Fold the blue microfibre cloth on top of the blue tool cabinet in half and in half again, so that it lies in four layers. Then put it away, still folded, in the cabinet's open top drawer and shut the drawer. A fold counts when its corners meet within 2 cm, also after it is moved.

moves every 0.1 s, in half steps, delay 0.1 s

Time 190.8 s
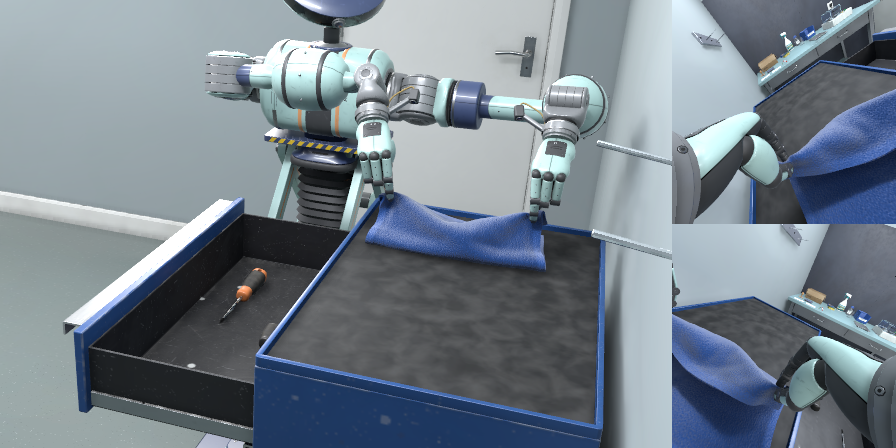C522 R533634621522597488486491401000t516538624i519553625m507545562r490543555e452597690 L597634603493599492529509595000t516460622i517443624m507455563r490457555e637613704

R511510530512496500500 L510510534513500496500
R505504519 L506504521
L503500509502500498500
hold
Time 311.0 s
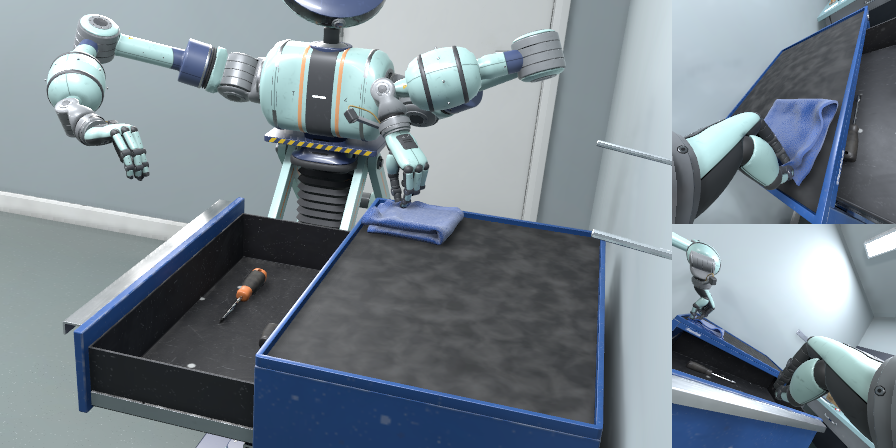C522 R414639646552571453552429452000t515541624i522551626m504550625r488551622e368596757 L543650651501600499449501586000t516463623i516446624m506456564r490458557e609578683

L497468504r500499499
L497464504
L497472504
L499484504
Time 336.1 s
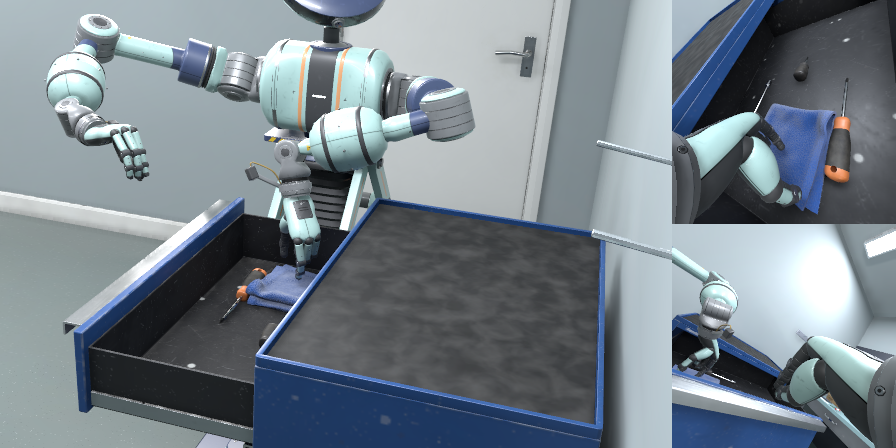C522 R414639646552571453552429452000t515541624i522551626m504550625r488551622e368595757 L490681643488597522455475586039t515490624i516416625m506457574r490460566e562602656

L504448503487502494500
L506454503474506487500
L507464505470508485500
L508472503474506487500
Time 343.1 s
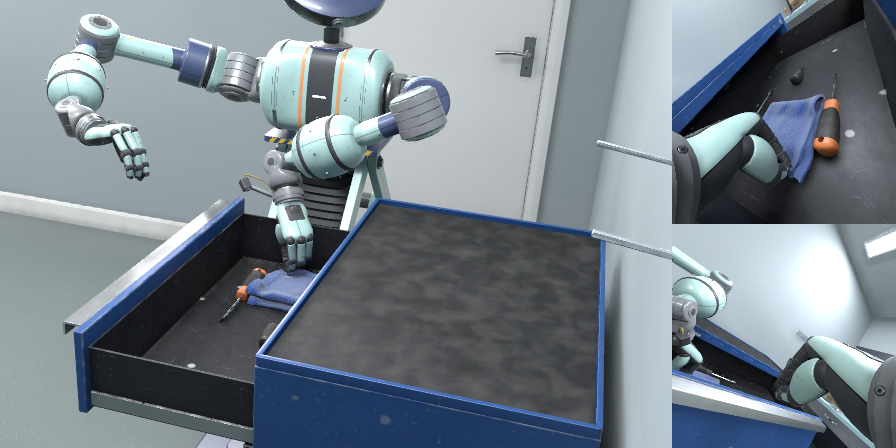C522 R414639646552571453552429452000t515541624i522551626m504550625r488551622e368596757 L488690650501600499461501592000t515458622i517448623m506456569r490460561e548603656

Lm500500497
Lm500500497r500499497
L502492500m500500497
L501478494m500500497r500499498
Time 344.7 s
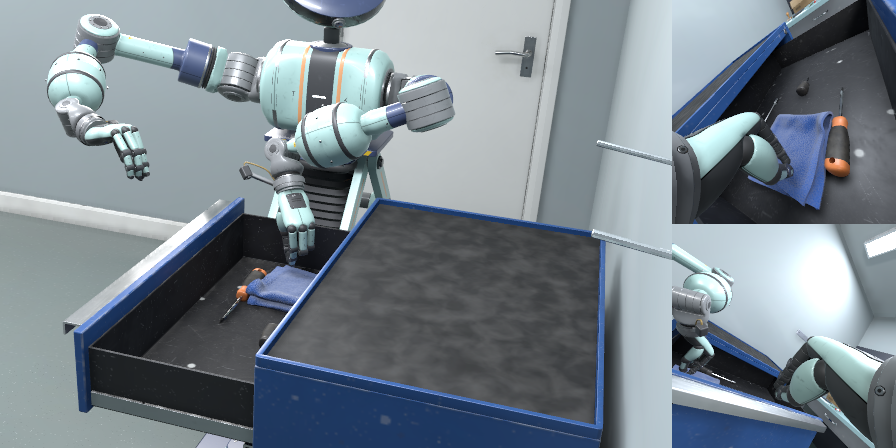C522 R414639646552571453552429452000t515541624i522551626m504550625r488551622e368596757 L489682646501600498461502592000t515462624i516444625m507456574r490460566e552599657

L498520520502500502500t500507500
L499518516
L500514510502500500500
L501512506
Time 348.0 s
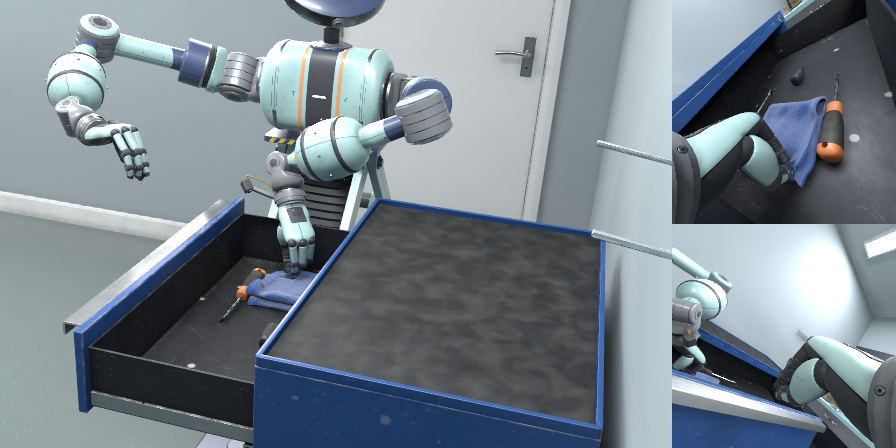C522 R414639646552571453552429452000t515541624i522551626m504550625r488551622e368596757 L489690647500600500461500592000t516463623i516445624m507456566r490459558e551605656

L502498502m500500497r500499498
L502492500t501491497m500499498
L502484498t501490497i502509497r500499499
L501476496
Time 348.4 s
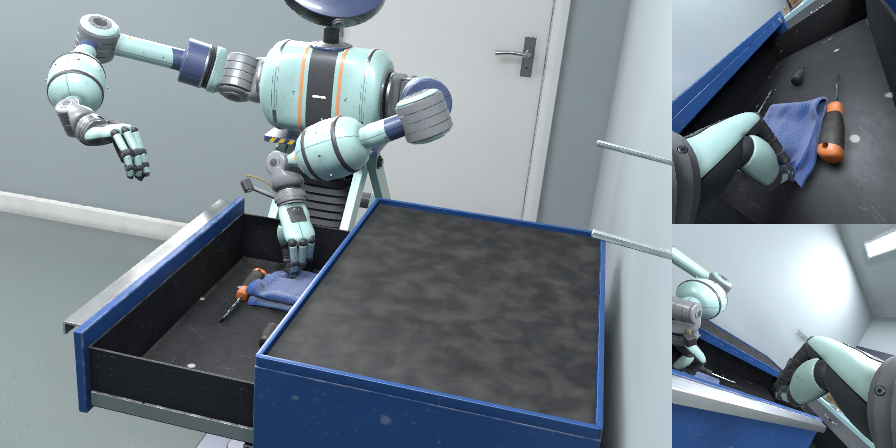C522 R414639646552571453552429452000t515541624i522551626m504550625r488551622e368596757 L489689647500600500461500592000t515463623i516445624m507455563r490458556e551604656

L501472494
L501470492
L502470490t500490497i501510496
L503478494
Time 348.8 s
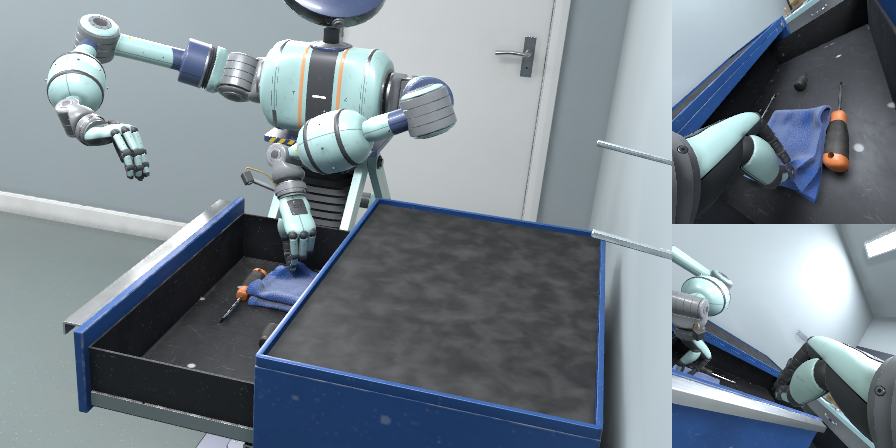C522 R414639646552571453552429452000t515541624i522551626m504550625r488551622e368596757 L490683645500600500461500592000t516462623i517445625m507455563r490457556e553601656

L502490498
hold
hold
hold
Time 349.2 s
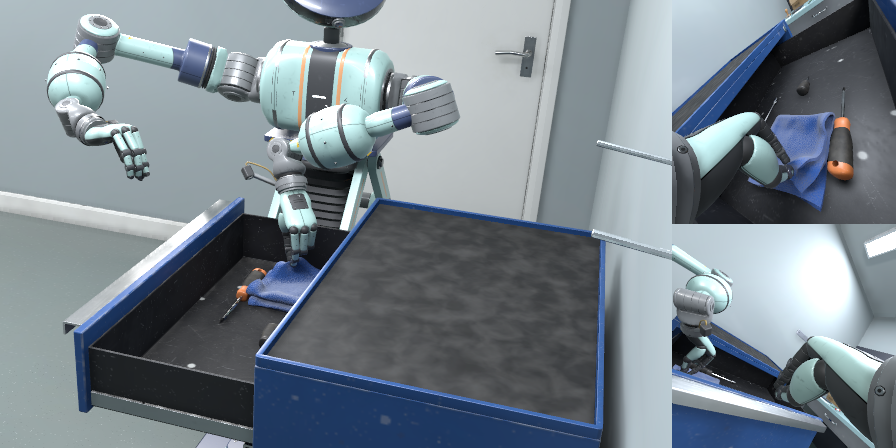C522 R414639646552571453552429452000t515541624i522551626m504550625r488551622e368596757 L490681644500600500461500592000t515462623i516445625m507455563r490457556e554600656

hold
L499502504513500504500
L497504504527500511500
L496504499532500514500t501489496
L496506499530500514500e525520496
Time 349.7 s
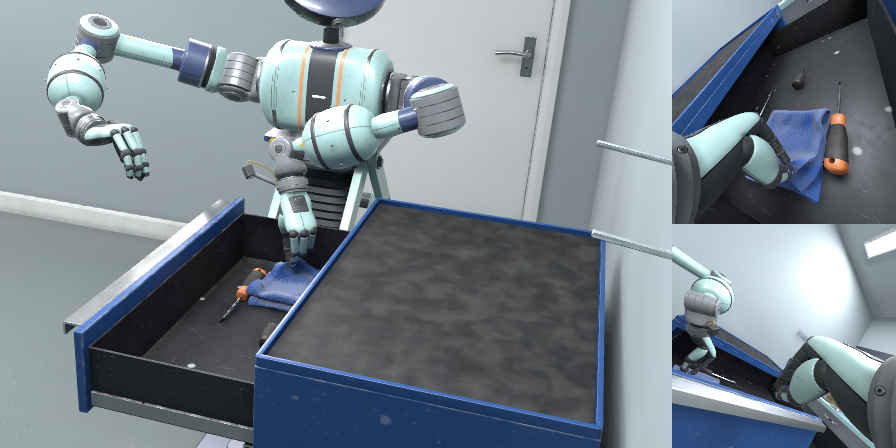C522 R414639646552571453552429452000t515541624i522551626m504550625r488551622e368596757 L489682645494599515462484591000t515462624i516445625m507455563r490457556e559602656

L495512503519500509500
L497514508
L497510508
L499502504
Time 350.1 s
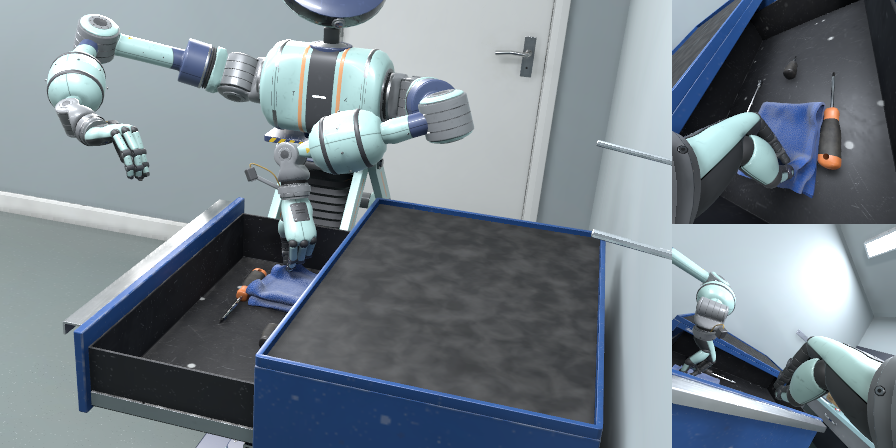C522 R414639646552571453552429452000t515541624i522551626m504550625r488551622e368596757 L488685645490597523462475589000t516462624i516445624m507455563r490457556e561604655

hold
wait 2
L499498504t500491497i501508497r500500501
L499498506t500496499i500503499m499500503r500501504
L499498508t500505500i499494500m500503507r500502508
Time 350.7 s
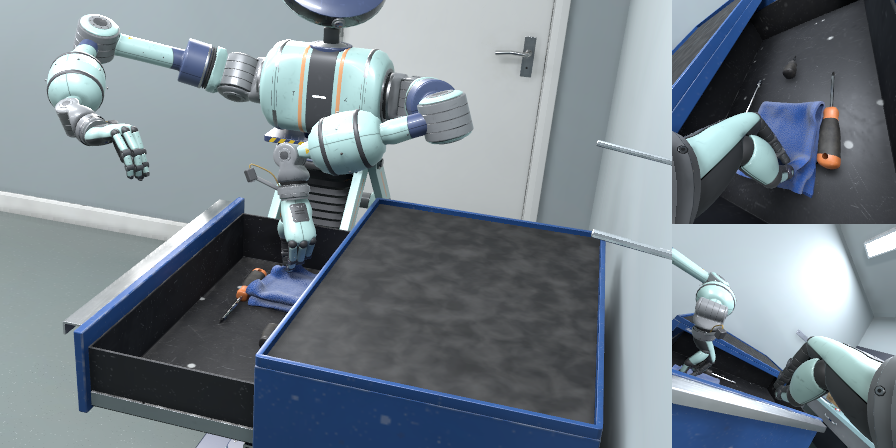C522 R414639646552571453552429452000t515541624i522551626m504550625r488551622e368596757 L488685645490597523462475589000t515462624i516445624m507455563r490457556e561604655

L498500510t499504501i499495501m500503508r500501507
L498500510t500508501i499492501m500501507r500501506
L498498510t500504501i500496501m499499504
L498496510t500506500i499495500m500500502r500501502
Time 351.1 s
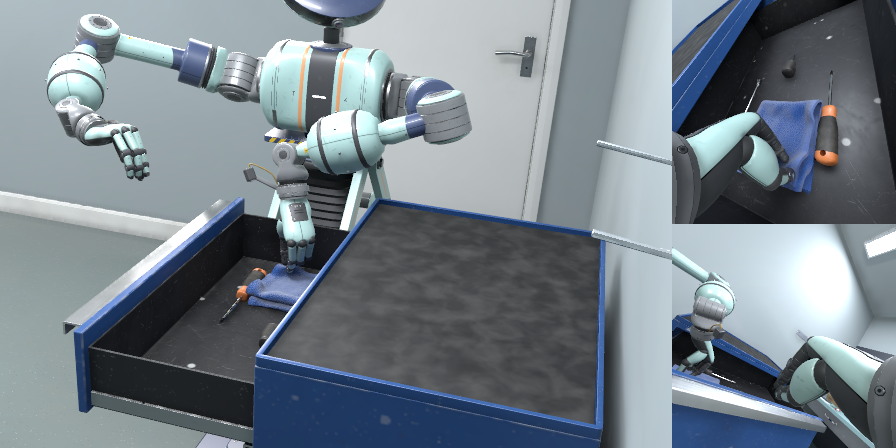C522 R414639646552571453552429452000t515541624i522551626m504550625r488551622e368596757 L487685647490597523462475589003t515467624i515439625m507458571r490459564e560604655

L499492508t500507500i500493500m500499502
L503474505494498497500t500507500i499493500
L508454503489498494500i500495500
L512444502485498493500
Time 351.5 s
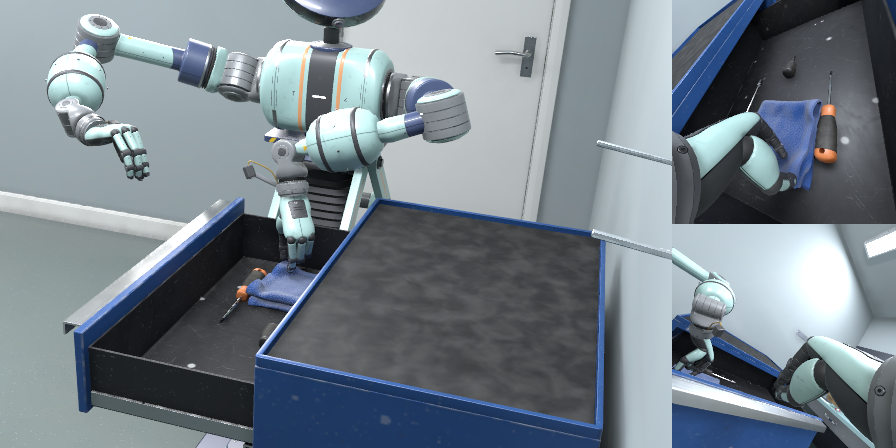C522 R414639646552571453552429452000t515541624i522551626m504550625r488551622e368596757 L487683647491597522462476589016t515475625i515432626m506456574r490460566e560603656

L520442502485496493500
L535438498485496493500e517464509
L549436497487498494500e532462512
L556436496487498494500e540464513
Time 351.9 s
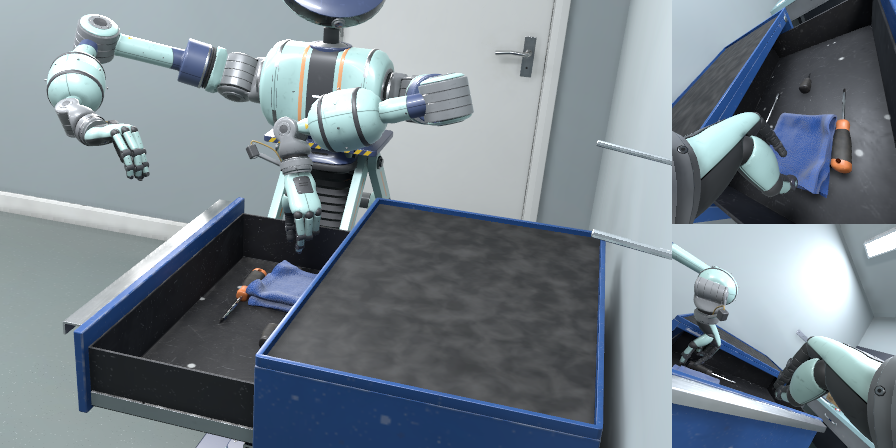C522 R414639646552571453552429452000t515541624i522551626m504550625r488551622e368596757 L492671647495599511459488590019t515477625i515430625m506456575r490460566e562594658

L556438496489498494500
L549446497491498494500
L539458499492500497500
L520476500496500497500
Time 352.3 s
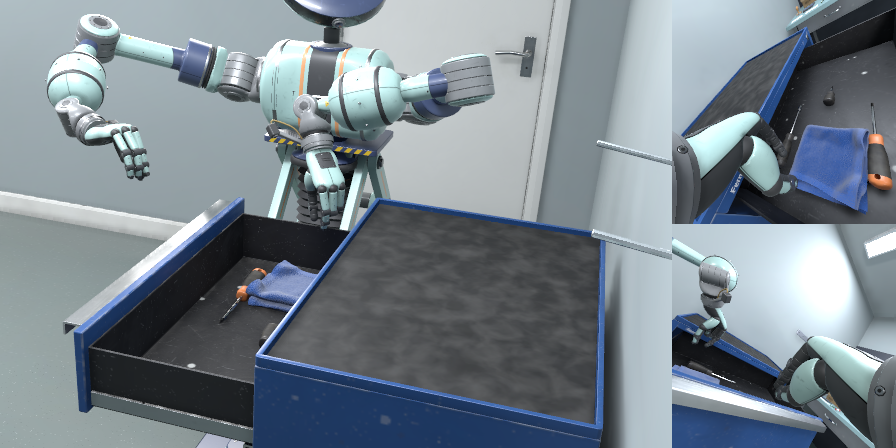C522 R414639646552571453552429452000t515541624i522551626m504550625r488551622e368596757 L503658645499600502458498591019t515477625i515430625m506456575r490460566e572586661

hold
hold
hold
hold
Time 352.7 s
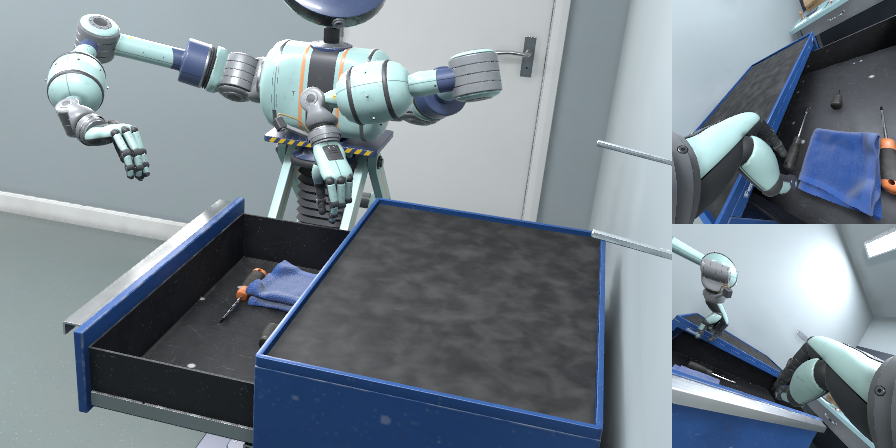C522 R414639646552571453552429452000t515541624i522551626m504550625r488551622e368596757 L506655644500600500458500591019t515477625i515430625m506456575r490460566e574585662

hold
L486516510500494500500
L469534515498488500500
L456548521498484500500
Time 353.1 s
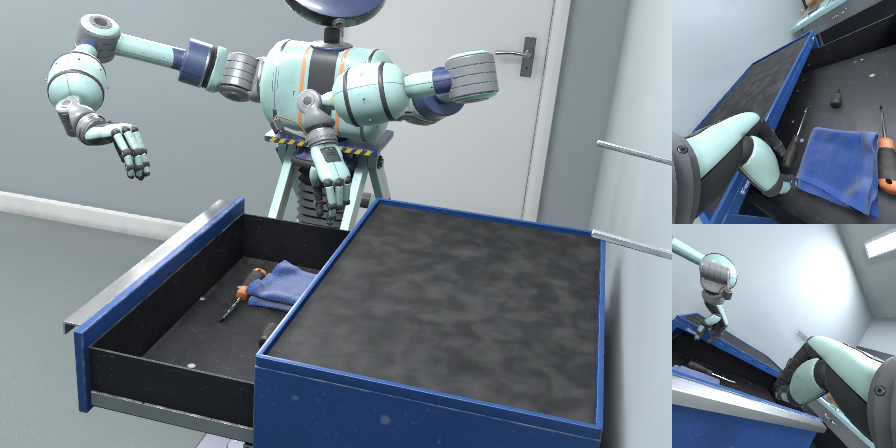C522 R414639646552571453553430452000t515541624i522551626m504550625r488551622e368596757 L504658645500600501455500589019t515477625i515430625m506456575r490460566e573585662

L449552521500482500500e418534483
L449556523500480500500e415538487
L451554522500480502500
L462546520500486502500
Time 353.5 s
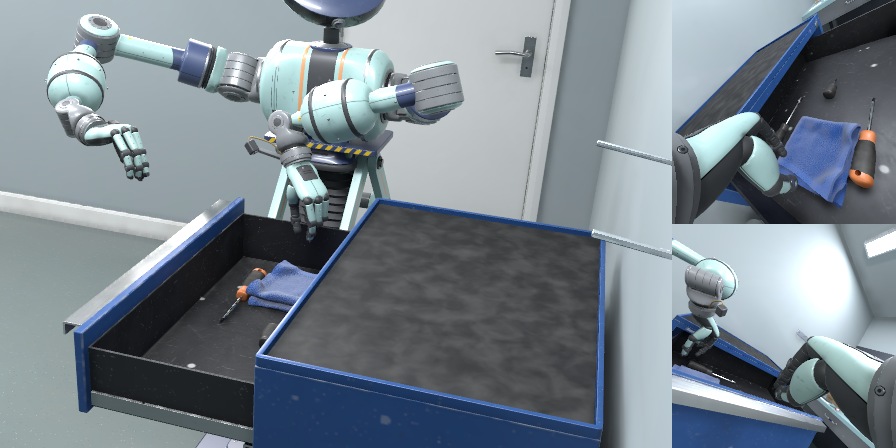C522 R414639646552571453552429452000t515541624i522551626m504550625r488551622e368596757 L492670649500600500442500581019t515477625i515430625m506456575r490460566e552593658

L473540515500492500500
L482536511498496500500
L486536510
L488534510
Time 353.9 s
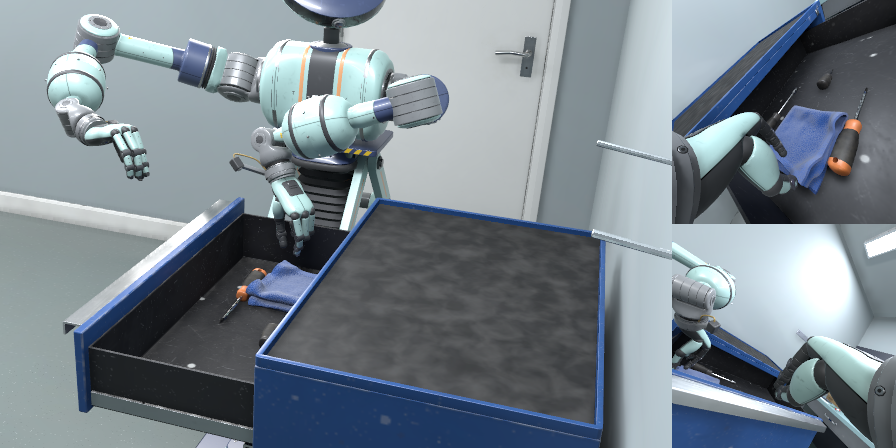C522 R414639646552571453552429452000t515541624i522551626m504550625r488551622e368596757 L488678651501600500438501579019t515477625i515430625m506456575r490460566e546598658

L493530507
L497518506
L499506504
hold
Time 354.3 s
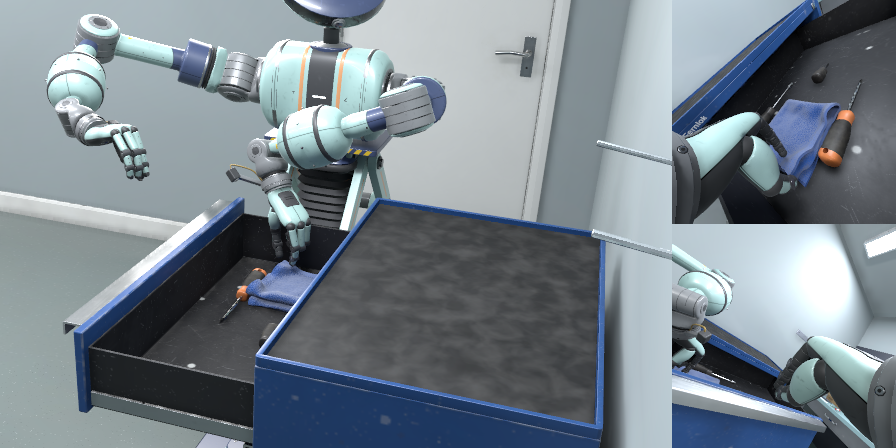C522 R414639646552571453552429452000t515541624i522551626m504550625r488551622e368596757 L486683652500600499438501579019t515477625i515430625m506456575r490460566e542602657

hold
L498506502502500500500
L494516499
L496520499
L500518502500500502500e494514499
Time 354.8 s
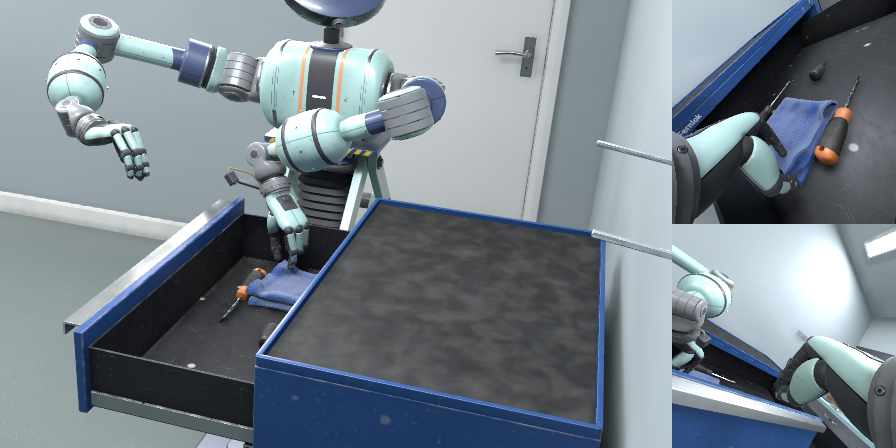C522 R414639646552571453552429452000t515541624i522551626m504550625r488551622e368596757 L485686652500600500438500579019t515477625i515430625m506456575r490460566e542604657

L501512504
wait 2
Lt500497500i500502500
Li500501500
Lt500493499i500506499m500500499r500500499
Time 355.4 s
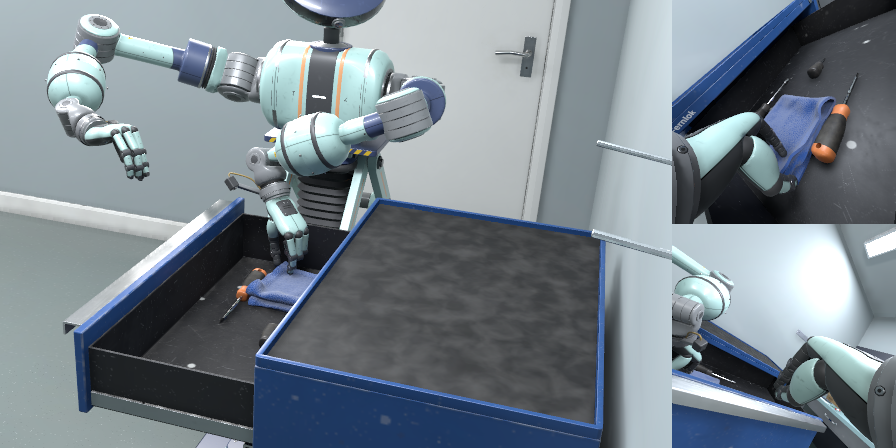C522 R414639646552571453552429452000t515541624i522551626m504550625r488551622e368596757 L485688652500600500438499579017t515475625i515431625m506456575r490460566e541605657

Lt500498500i500501500m500501500r501500500
Lt500498500i500502500
Lt500495499i500505499m500500499r500500499
Lt500498500i500502500m500499500r499500500
Lt500501500i500502500
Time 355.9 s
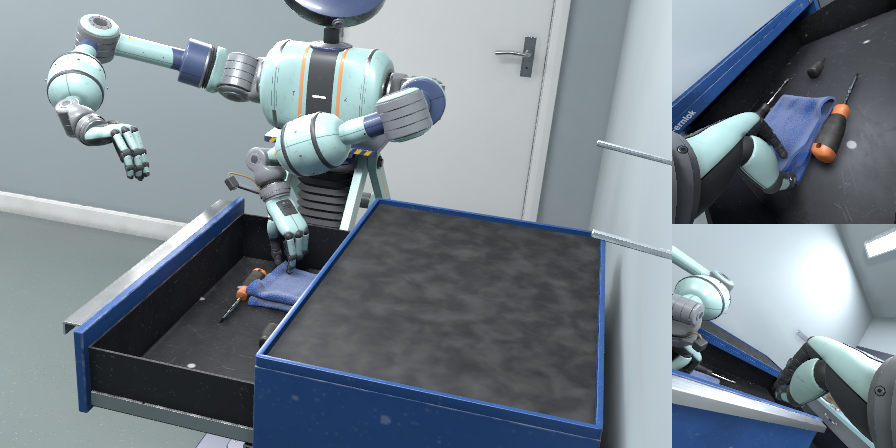C522 R414639646552571453552429452000t515541624i522551626m504550625r488551622e368596757 L485688652500600500438499579011t515471624i515434625m507457574r491460566e541604657

Lt500497499i500503499
Lt501491498i501509498m500500497r500500497
Lt501488497i501511497
Lm500500497
Lt500494498i501506498m500500497r500500497
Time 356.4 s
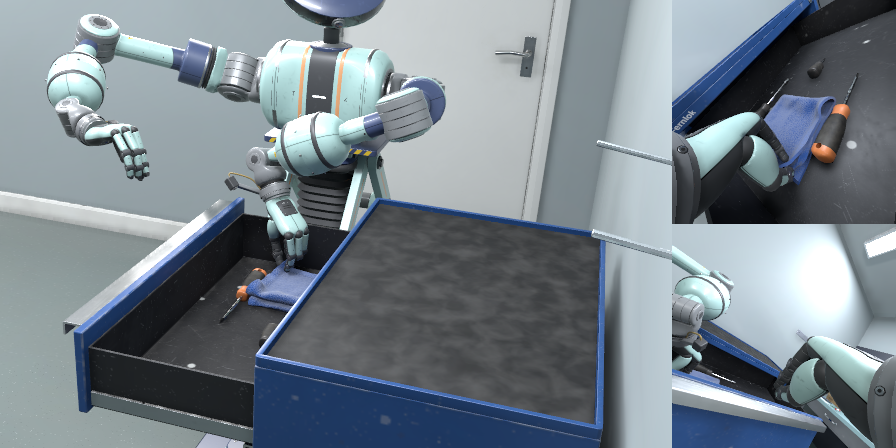C522 R414639646552571453552429452000t515541624i522551626m504550625r488551622e368596757 L485688652500600500438499579000t516461622i516443623m507456571r490460563e541604657

Lt500495499m500500497
Lm500500497r500500497
Lt500494499i501506499m500500497r500499497
Lm500500497
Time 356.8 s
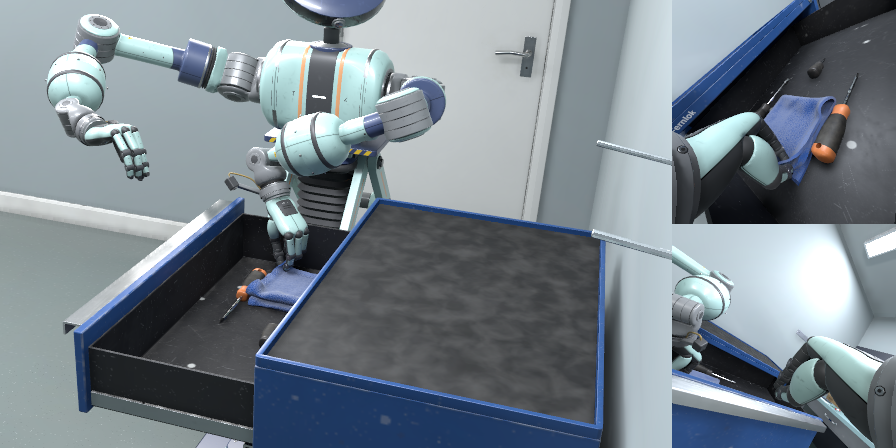C522 R414639646552571453552429452000t515541624i522551626m504550625r488551622e368596757 L485688652500600500438499579000t516461622i516444623m507456568r490460560e541604657

Lt500494498i501507498m500500497r500499498
Lt500492497i501508497m500500497r500499498
hold
Lm500499498r500499499
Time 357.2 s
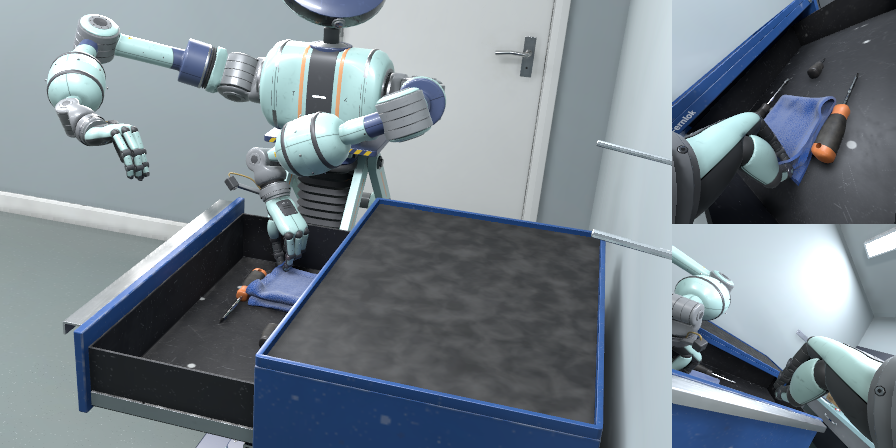C522 R414639646552571453552429452000t515541624i522551626m504550625r488551622e368596757 L485688652500600500438499579000t516460623i516444624m507456564r490458557e541604657

Lr500499499
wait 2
L504488499511500508500
L507478495522500516500
L509474494527500521500
